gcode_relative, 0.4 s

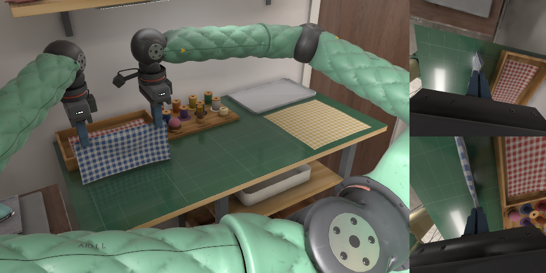R 643 288 128, 3 0 -100, 100 -1 3, 2. L 647 484 132, 3 0 -100, 100 -2 3, 2. Base. Camera -142 564 574, 75 -40 -52, -49 -87 -4

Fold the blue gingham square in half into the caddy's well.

T1 G91 G1 X46.3 Y-0.8 Z-6.5 A-0.5 B-1.2 C0.0 S5.0
T2 G91 G1 X47.0 Y-0.5 Z-7.4 A0.1 B-1.2 C0.3 S5.1
